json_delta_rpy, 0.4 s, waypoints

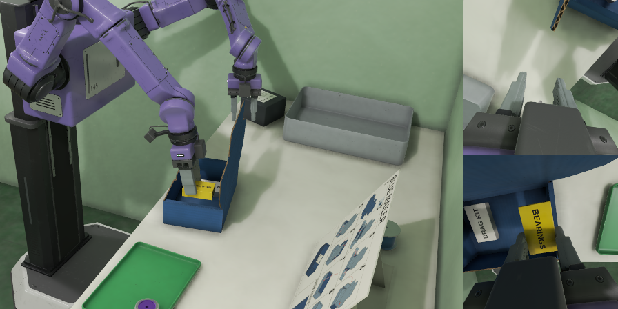R 521 -221 875, 20 4 -98, 24 -97 1, 44. L 519 114 916, 5 1 -100, -92 -39 -5, 44. Base. Camera 1028 -1306 1670, -30 81 -51, 92 39 7

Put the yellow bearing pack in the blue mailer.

{"right": {"position": {"x": 3.0, "y": 32.3, "z": -2.9}, "rotation": {"roll": 0.5, "pitch": 0.1, "yaw": -1.0}, "grip": 0.44}, "left": {"rotation": {"roll": -0.1, "pitch": 0.0, "yaw": 0.0}}}
